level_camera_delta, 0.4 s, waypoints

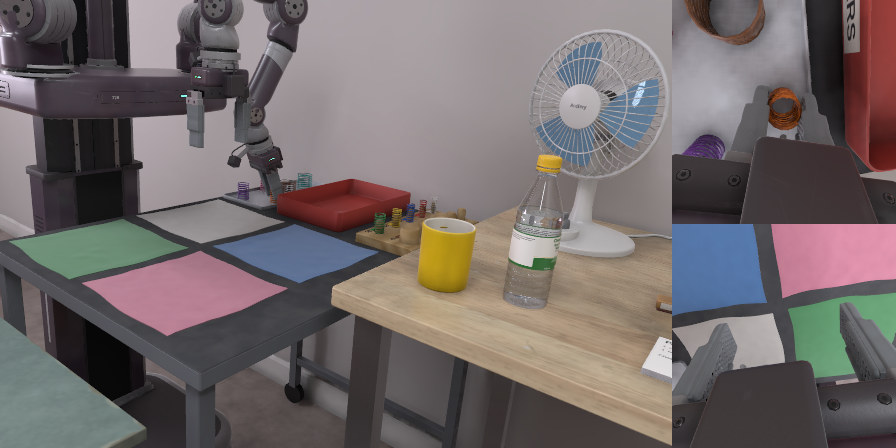R -200 176 1043, 0 100 0, -62 0 -78, 94. L -138 386 1490, 29 94 20, 56 0 -83, 28. Base. Camera 421, 2 30 95, 100 -7 0

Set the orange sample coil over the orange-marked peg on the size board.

R500500500500500500500 L500471500500500500497 B500500500
